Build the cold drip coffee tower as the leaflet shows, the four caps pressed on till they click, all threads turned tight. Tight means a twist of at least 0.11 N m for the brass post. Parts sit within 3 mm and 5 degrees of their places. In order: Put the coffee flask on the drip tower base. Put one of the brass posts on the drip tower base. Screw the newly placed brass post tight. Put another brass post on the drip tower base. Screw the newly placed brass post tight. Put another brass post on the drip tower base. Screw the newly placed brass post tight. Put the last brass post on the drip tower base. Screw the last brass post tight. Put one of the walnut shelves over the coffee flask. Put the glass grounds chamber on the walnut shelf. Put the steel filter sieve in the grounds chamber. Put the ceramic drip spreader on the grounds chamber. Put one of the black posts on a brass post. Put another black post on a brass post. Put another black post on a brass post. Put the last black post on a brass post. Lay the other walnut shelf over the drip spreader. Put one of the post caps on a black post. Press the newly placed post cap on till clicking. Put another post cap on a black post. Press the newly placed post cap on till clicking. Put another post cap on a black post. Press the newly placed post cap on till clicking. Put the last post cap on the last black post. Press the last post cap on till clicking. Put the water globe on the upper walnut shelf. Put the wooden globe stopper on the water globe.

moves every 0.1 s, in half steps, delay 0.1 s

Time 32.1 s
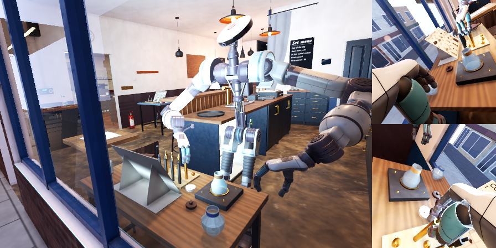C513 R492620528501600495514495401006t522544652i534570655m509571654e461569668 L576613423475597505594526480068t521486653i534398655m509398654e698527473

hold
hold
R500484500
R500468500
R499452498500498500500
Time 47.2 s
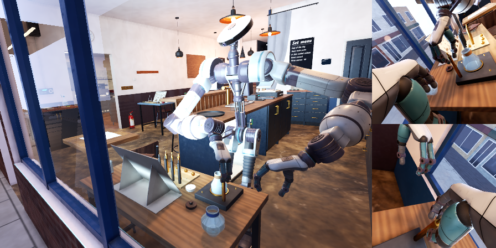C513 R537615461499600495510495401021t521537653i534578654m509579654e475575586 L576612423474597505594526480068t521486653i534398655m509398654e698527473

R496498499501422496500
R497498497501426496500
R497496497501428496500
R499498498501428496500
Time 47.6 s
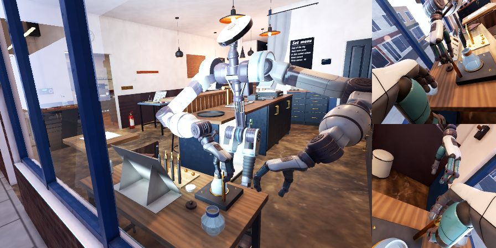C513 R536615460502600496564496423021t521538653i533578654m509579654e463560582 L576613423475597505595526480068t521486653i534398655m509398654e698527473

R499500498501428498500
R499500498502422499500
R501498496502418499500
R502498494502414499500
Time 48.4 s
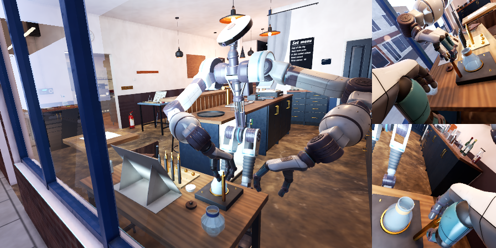C513 R536615460505600501590495543021t521538653i533578654m509579654e480548552 L576613423475597505595526480068t521486653i534398655m509398654e698527473

R505498497503382505500
R504496499503390505500e593450428
R502494499503430505500t500503500i500496500m500496500
R500496500503474505500
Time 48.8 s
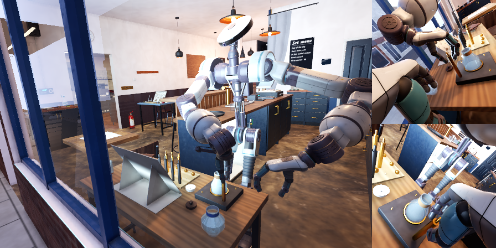C513 R537615459503600504528495596019t521538653i533578654m509578654e502536532 L577613422474597505594526480068t521486653i534398655m509398654e698527473

Rt500503500i500496500m500496500
R498500499t500503500i500496500m500496500
Ri500496500m500496500
Rt500503500i500496500m500496500
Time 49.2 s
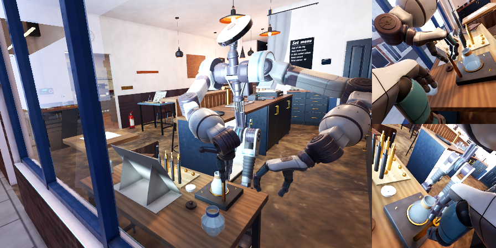C513 R536615460501600505526495596011t522541653i533573655m509573654e503535531 L576613423475597505595526480068t521486653i534398655m509398654e698527473

Rt500498500i500501500m500496500
Rm500496500
Rm500496500
Rt500506499i500496499m500499499
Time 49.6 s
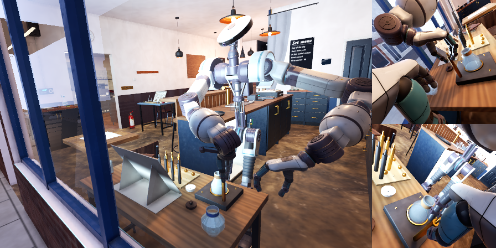C513 R537615460501600505526495596011t521540653i533573655m509569654e503535531 L576613423475597505594526480068t521486653i534398655m509398654e698527473

Rt501513497i499492498m500497497
Rt501517495i499491497m500495496
Rt501512497i499493498m500496498
R500500500498508499500t501511497
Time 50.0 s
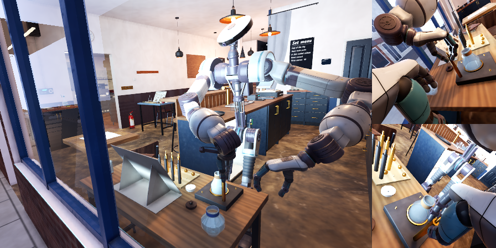C513 R537615460501600505526495596006t521543652i534572654m509568653e503535531 L576613423474597505594526480068t521486653i534398655m509398654e698527473

R498502501498548499500
R498506501500592500500e426516544
R497506503501612498500t502511497i498493498
R497506503499614498500t502514495i498492497m499495498
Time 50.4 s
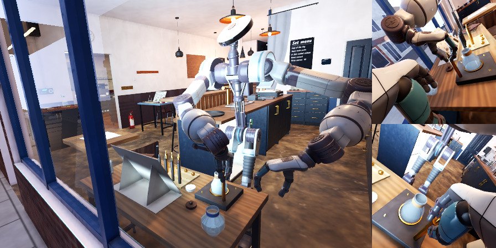C513 R537615459501600504566497575005t521544653i534571654m509568653e495537536 L577613423474597505594526480068t521486653i534398655m509398654e698527473

R497504503499614496500t503517495i498491497
R497504503497614495500
R499504504497604497500e414538609
R501504504497592497500
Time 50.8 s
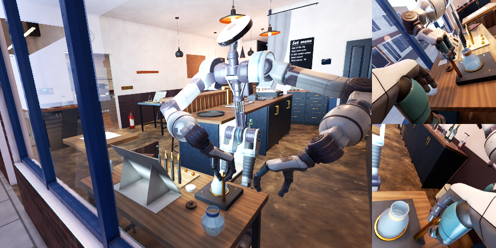C513 R536615460503600501600497500004t520544652i534571654m508567653e474547556 L576613423474597505594526480068t521486653i534398655m509398654e698527473

R501504504497586497500
R503504503497580497500e465532575
R503504503497576497500e494566573
R503504503497574497500e510576567
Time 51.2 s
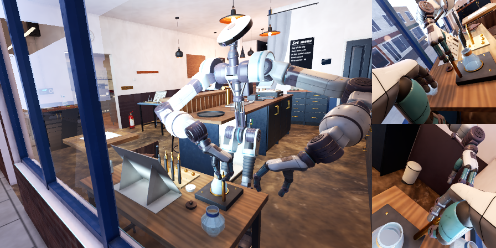C513 R536615460503600498576497436004t520544653i534571654m508567653e463556577 L576613423474597505594526480068t521486653i534398655m509398654e698527473

R503504503496574499500
R506504502498574501500
R506504502498574501500t505516494i497490496
R506504500498582501500
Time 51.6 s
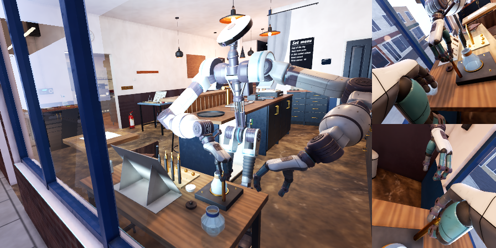C513 R536615461502600497537496407004t520545653i534571654m508567653e466565584 L576612423474597505594526480068t521486653i534398655m509398654e698527473

R506504500499594502500
R504504499499586504500t503510497i499494498m500498499
R504502499499548504500t500502500i500499500m500499500
R502502499499514504500t500500501i500501500m500501500
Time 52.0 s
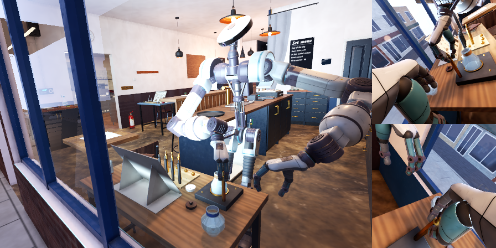C513 R537615461500600496476496403005t520544652i534572654m508567653e482581586 L577613423474597505594526480068t521486653i534398655m509398654e698527473

Rt501500500i500501500m500501500
Rt501500500i500501500m500502500
Rt501500499i500501500m500502500
Rt500497499i500504500m500506500
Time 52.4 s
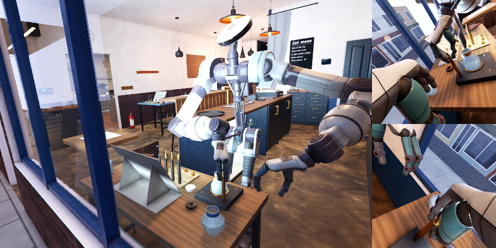C513 R536615461499600495476495403008t520542653i534573655m508568653e482581586 L576612423475597505595526480068t521486653i534398655m509398654e698527473

R502502499t501494500i500507500m501510501
Rt502494500i500505500m501511501
Rt501497501m501506501
R499500502500484500500t501500501m500501501
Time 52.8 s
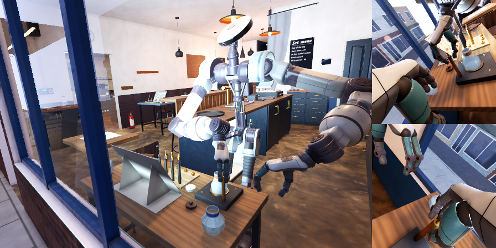C513 R537615460499600495476495403022t521536653i534579655m509579654e482581585 L576613422474597505594526480068t521486653i534398655m509398654e698527473

R499498502500444500500
R498496499500414500500
R494496498501412498500
R494498498501420496500
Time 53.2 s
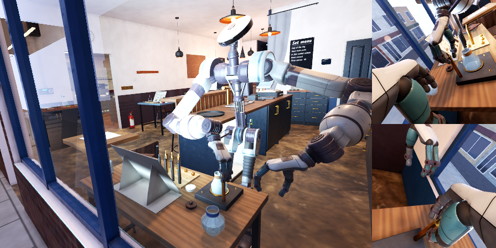C513 R537615461499600495520496402022t521537654i534579655m509579655e473574586 L576612423474597505594526480068t521486653i534398655m509398654e698527473

R497498497501424496500
R497498497501426496500
R499498498501426496500
R499498498501426496500
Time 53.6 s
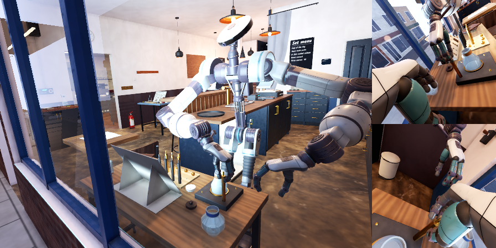C513 R537615460502600496570496429021t521537654i534579655m509579655e464560581 L576613423475597505595526480068t521486653i534398655m509398654e698527473

R499500498502422499500
R499500496502416499500
R501500496502412499500
R503498497502402501500
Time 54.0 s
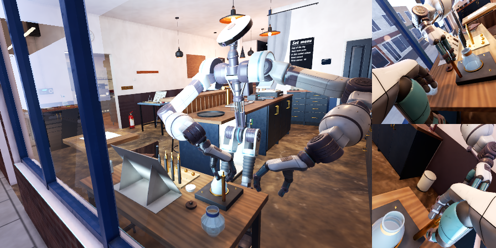C513 R536615460504600498598495481021t521537654i534579655m509579655e468555569 L576613423475597505595526480068t521486653i534398655m509398654e698527473

R503498497502392501500e583450388
R504498495504386501500
R503498497503382503500
R507500498503380503500e607444405
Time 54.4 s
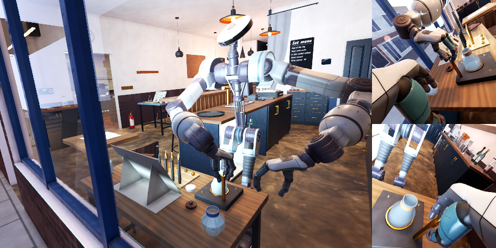C513 R536615460505600501581495558021t521537654i534579655m509579655e484546547 L576612422475597505595526480068t521486653i534398655m509398654e698527473

R505498497501384504500t500503500i500499500m500499500
R502496499503422505500t500506500i500496500m500495500
R500496500503468505500t500506500i500495500
Rt500506500i500495500m500495500
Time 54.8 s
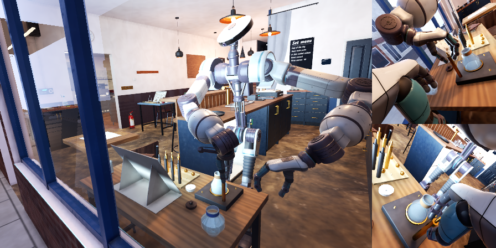C513 R537615460502600504527495596015t522541654i534577655m509576655e501537532 L577613422474597505594526480068t521486653i534398655m509398654e698527473

Rt500501500i500495500m500495500
Ri500495500m501495500
R502500501i500494500m500495500
Rt501508498i499498499m500498499
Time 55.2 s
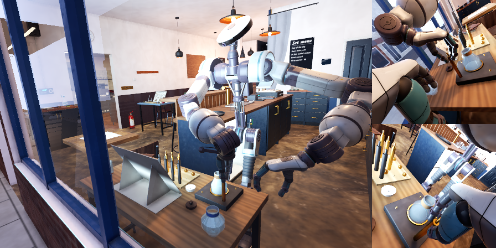C513 R537615460501600505526495596009t521541654i534572655m509571655e503536531 L576613423475597505595526480068t521486653i534398655m509398654e698527473

Rt502516496i498496498m499496497
Rt502520494i498494497m499494496
R500500500500502500500t502519494i498492497
R499502502500540500500t502520493i498491496m500493496e473504515
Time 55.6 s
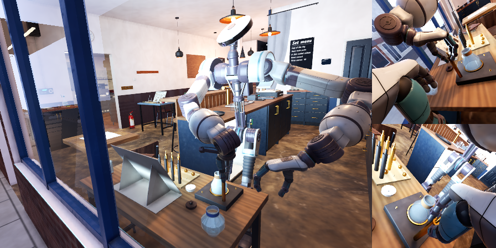C513 R537615459501600505527495596006t521544653i534572655m508570654e503537531 L576613422475597505594526480068t521486653i534398655m509398654e698527473

R499504502500586500500e432508537
R497504503499610498500i498490496m500494497
R499502504499616496500
R499502504499616496500
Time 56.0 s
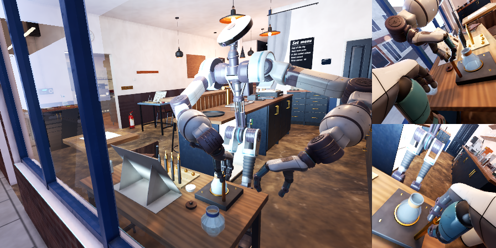C513 R536615460502600503584497554005t521545653i534572654m509569653e485542544 L576613423475597505594526480068t521486653i534398655m509398654e698527473

R499502504499614498500
R501502504497606497500e414540609
R501502504497594495500
R503502503497588495500
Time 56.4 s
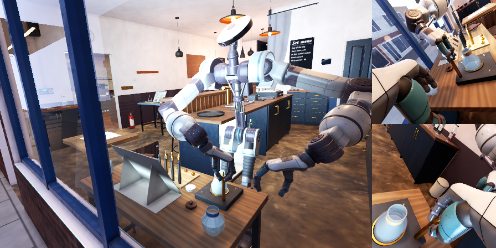C513 R536615460502600500599498486005t521545653i534572654m509569653e471549560 L576612423474597505594526480068t521486653i534398655m509398654e698527473

R503502503497580497500e461526574
R503502503497574497500e479540567
R504502501497572497500
R504502501496570499500e499540548
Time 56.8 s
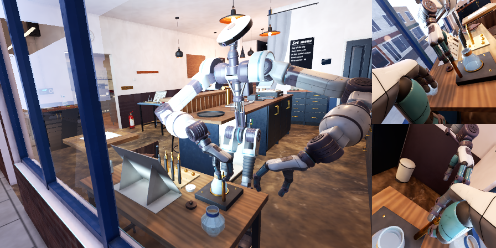C513 R536615461503600498570496429005t521545653i534572654m509569653e462556578 L576613423475597505594526480068t521486653i534398655m509398654e698527473

R504502501498570501500
R506502500498572499500
R504502499498574499500
R504502499498584501500
